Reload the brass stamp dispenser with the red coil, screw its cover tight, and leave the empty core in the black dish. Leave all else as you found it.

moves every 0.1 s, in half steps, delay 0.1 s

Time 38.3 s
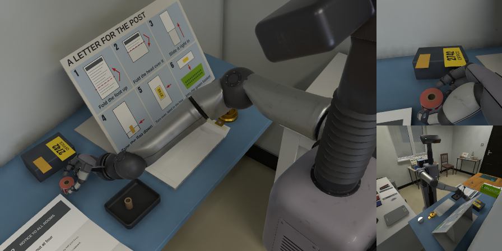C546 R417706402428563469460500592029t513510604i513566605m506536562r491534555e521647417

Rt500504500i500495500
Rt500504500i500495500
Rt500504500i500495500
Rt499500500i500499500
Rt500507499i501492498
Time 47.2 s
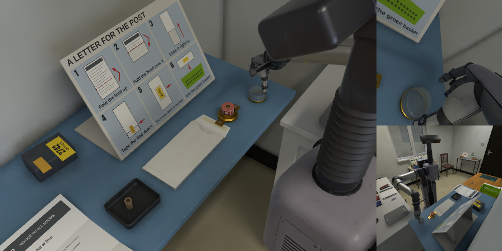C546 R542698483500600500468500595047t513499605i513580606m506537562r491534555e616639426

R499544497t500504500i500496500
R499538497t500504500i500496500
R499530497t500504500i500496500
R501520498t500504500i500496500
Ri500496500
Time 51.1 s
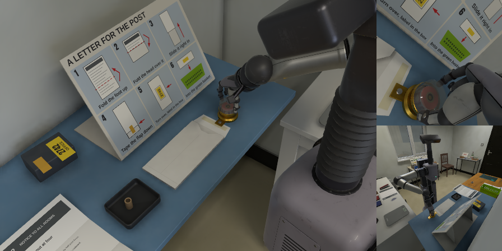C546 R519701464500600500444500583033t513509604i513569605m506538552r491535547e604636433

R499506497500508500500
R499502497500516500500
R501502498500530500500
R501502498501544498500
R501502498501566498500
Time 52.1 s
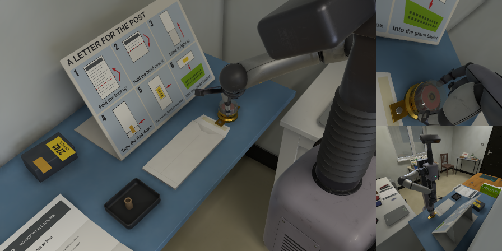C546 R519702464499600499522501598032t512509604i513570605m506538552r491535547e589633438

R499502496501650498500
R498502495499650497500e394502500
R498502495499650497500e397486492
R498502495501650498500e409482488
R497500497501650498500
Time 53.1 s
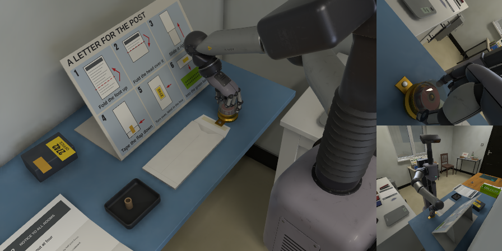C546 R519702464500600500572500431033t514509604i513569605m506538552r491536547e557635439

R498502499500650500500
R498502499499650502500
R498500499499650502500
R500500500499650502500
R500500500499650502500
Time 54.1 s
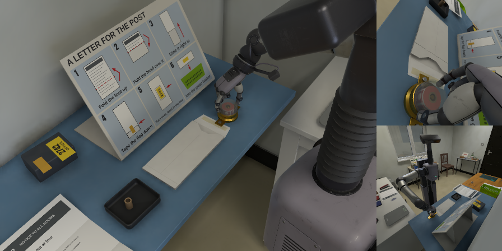C546 R519703464501600500408501461033t513508605i513569605m506538552r491536547e595635437

hold
hold
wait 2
R499498497500496500500t501512499i501489499
R499498497500494500500t499500500i500499500
R499496497500494500500t500498500i500501500
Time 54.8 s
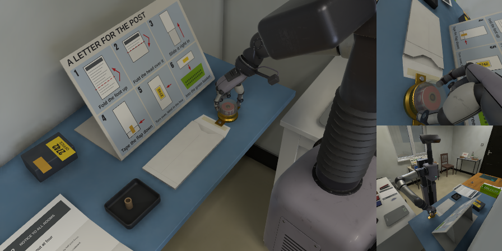C546 R519703464500600500405500470033t513508605i513569605m506538552r491536547e599635435

Rt500497500i500503500
Rt500497500i500504500
R501498498t500494500i500507500m500499502r500499502
Rt500495500m500498506r500498505
Rt499497500i500503500m500499507r500498506
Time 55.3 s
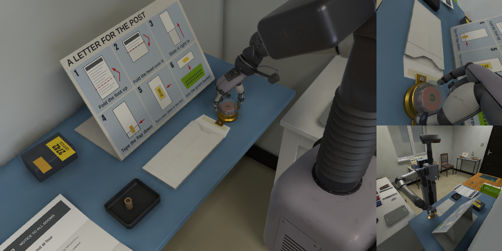C546 R519702464500600500405500467040t513504605i513574605m506538553r491536547e599635436

R499500497500494500500t499500500m500499506r500498505
R499500497500484500500m500500505r500499504
R499498497500464500500t500501500e478512509
R499498497500438500500
R499500497501406498500
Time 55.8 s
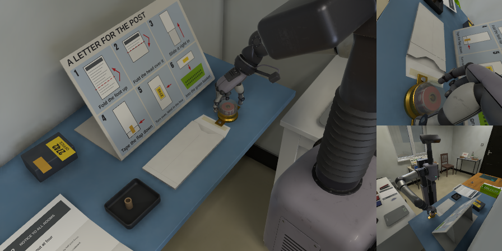C546 R519702464500600500408500460043t512501605i513577605m506536561r492533554e597635436

R499500497500378500500
R497498497500360500500
R497498497499352502500
R497498497500348500500
R499498496500348500500
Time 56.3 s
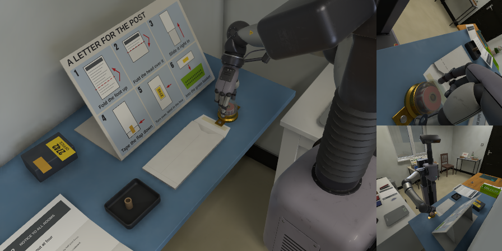C546 R519703464500600501467501405043t513501605i513577605m506536562r492533555e577638440

R499496496501348498500
R499496497501348498500
R501496498501348496500
R500496500501348496500e472460490
R501498498501348498500
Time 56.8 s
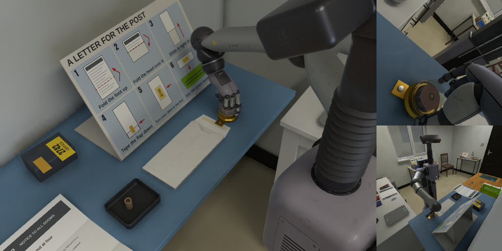C546 R519703464499600500568501427043t513501605i513577605m506536562r492533555e558637439

R501496498501348498500
R501498498500348500500
R501498498500348500500
R501498498500348500500
R499498497500348500500
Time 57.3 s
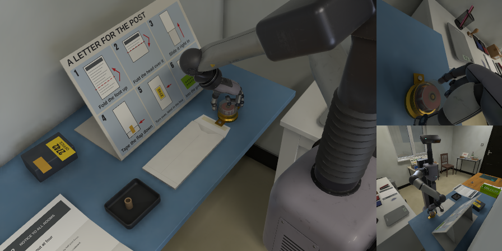C546 R519703464500600500596500526043t513501605i513577605m506536562r492533555e561627438

R499496496500348500500
R499498496500348500500
R499498496500348500500
R499498496500348500500
R499498496502360501500
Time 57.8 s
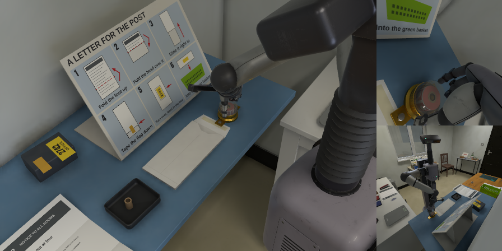C546 R519703464500600499511501599043t513501605i513577605m506536562r492533555e586622437

R499498496502380501500e603530476
R499498497502414501500
R498496499502450501500
hold
R498498499
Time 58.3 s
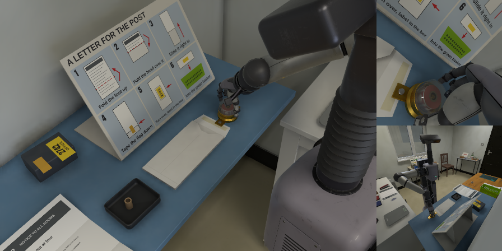C546 R519703463500600500446500584043t513501605i513577605m506536562r492533555e600626434

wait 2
R500500500500500500500t500503500i500496500
Rt500504500i500495500
Rt500504500i500495500
Rt500504500i500495500
R499498497t500504500i500495500
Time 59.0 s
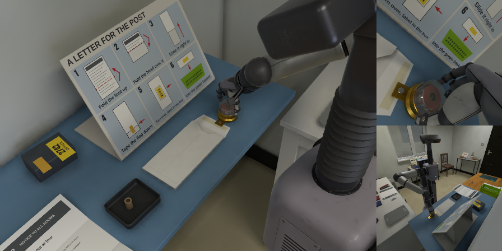C546 R519703464500600500443500582036t513506605i513572605m506536562r492533555e600626434

Ri500495500
Rt500499500i500499500
R499498497500498500500t501513499i501485499m500500499r500501499
Rt502528495i503471494m500500497r500500498
Rt503538490i505462488r500500497
Rm500500497
Rt503539488i507461486m500500497r500500498
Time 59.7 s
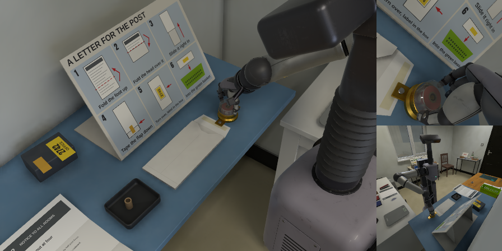C546 R519703464500600500443500582031t513509604i511569605m506536559r492534553e600626434

R501498498500508500500i507461487r500500498
R501498498500520500500m500500497r500500498
R501498498500544500500
R499498497500568500500t502538488m500500497r500501498
R499500497500596500500
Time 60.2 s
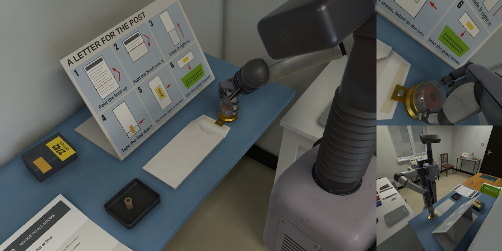C546 R519703464500600500455500589031t513509605i511569605m506536555r492534550e599626434

R499498497501620498500
R499500497501636498500m500501499r500501498e381488520
R499500497503642499500
R499500496503644499500
R499498496503646499500
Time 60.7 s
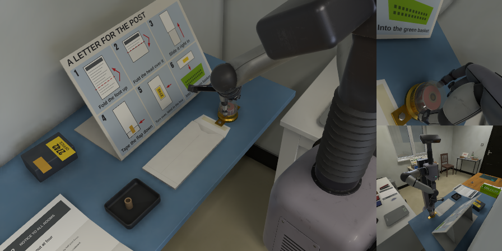C546 R519703464500600500540500592031t512509604i512569605m506537553r491535547e578622438

R499498496500646500500
R499498496500646500500
R499500496500644500500
R498500493500644500500
R498500495500644500500
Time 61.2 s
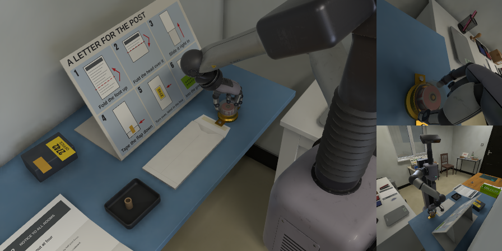C546 R519703464500600500599500511031t512509604i512569605m506537553r491535547e560627438

R498500495500646500500
R498500495500646500500
R498500495500646500500
R498498495500646500500
R499498497500646500500
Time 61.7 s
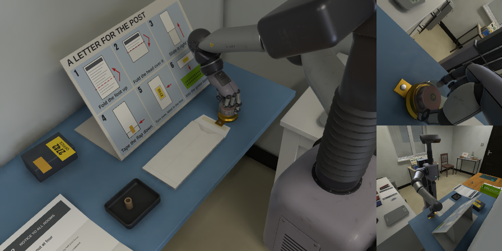C546 R520703464500600500560500420031t513509604i512569605m506537553r491535547e557635438

R499498497500646500500
R499500497500646500500
R499498497500638500500
R499498497499626502500
R499498497499608502500
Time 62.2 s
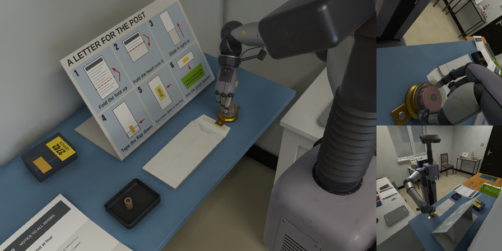C546 R520703464501600500463501407031t512509604i512569605m506537553r491535547e574636440

R496498499499588502500
R496498499500568500500
R496498501500550500500
R496498501502534501500t511539489r500501500
R497498503502520501500t513539489
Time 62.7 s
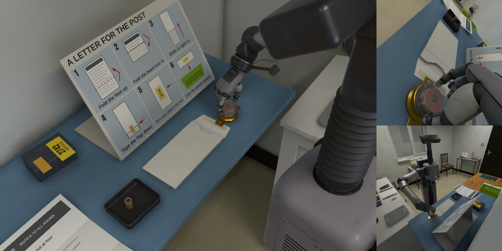C546 R520703463500600499420500439031t504509604i514568606m506537553r491535547e590634438

hold
Rt515539489
R497498501
Rt516540488
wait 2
R497498501503512499500t517540488i503463487
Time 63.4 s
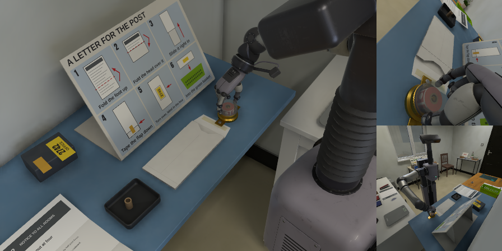C546 R519703463500600499417499444031t505509604i515567606m506537553r491536547e592634438

R497498501501520498500e516506495
R500498500500520500500
Rt518540487
hold
hold
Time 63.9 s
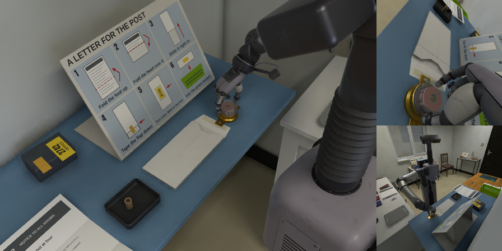C546 R519703463500600499413500450031t506509604i514568605m506537553r491536547e594635437

Rt520540487
hold
hold
Rt521541486
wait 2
R502498501503500499500t511522497i501479496
R503498499500496500500t498500500i500499500
R503498499500496500500t499499500i500501500
R501498498500498500500t499497500i499502500
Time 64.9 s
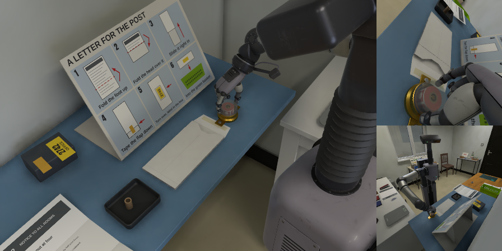C546 R519703463500600500415500448033t507508604i515569606m506537553r491536547e594635437

Rt500497499i499503500
Rt502491499i500507500m500499502r500499502
Rt503487500i499516499m500500505r500498505
Rt504483499i499516498m500499506r500498506
Rt504489499m500500505r500499505
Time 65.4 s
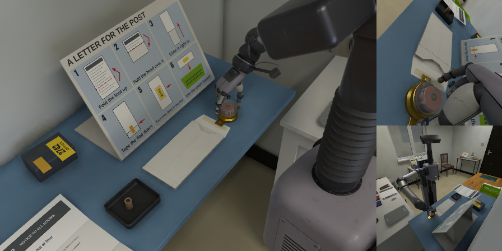C546 R520703464500600500415500447051t509497604i514583606m506537556r492535550e594635437

Rt503495499m499500504r500500504
R499498497m499500503
Rr500500502
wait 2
R499480497500498500500
R499462497500494500500
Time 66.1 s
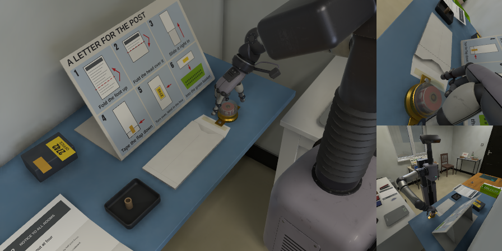C546 R519703464500600500415500448061t512489603i513589604m505536562r492534556e594635437

R500436494500488500500
R504420489500480500500
R510408478500468500500
R516404465500454500500
R521410457500446500500
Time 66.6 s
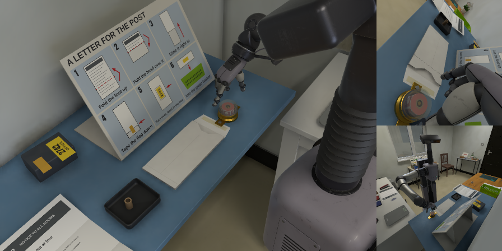C546 R520691462500600500421500439061t512489603i513589604m505536562r492534556e595632437

R525418453501444498500
R523432457501450498500
R519446462501458498500
R511466474498472499500
R505482487
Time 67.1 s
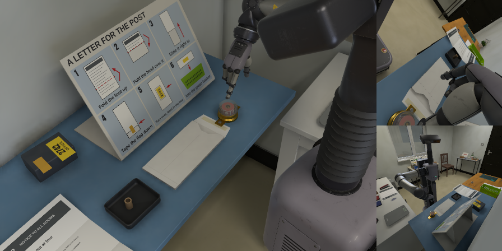C546 R525675454500600501447501415061t512489603i513589604m505536562r492534556e596627436

hold
hold
hold
hold
hold
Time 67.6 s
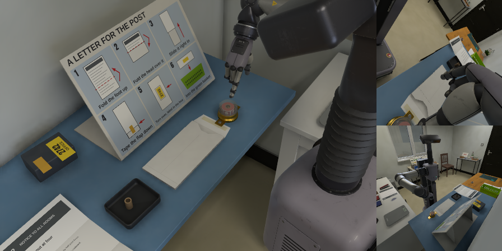C546 R525673453500600500453500412061t512489603i513589604m505536562r492534556e595627436

hold
hold
hold
hold
hold
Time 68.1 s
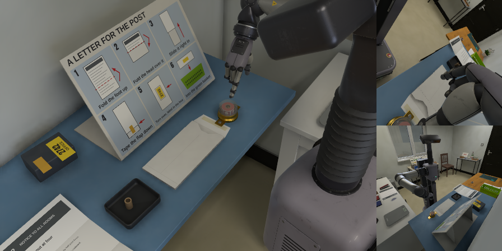C546 R525673453500600500453500412061t512489603i513589604m505536562r492534556e595627436

done
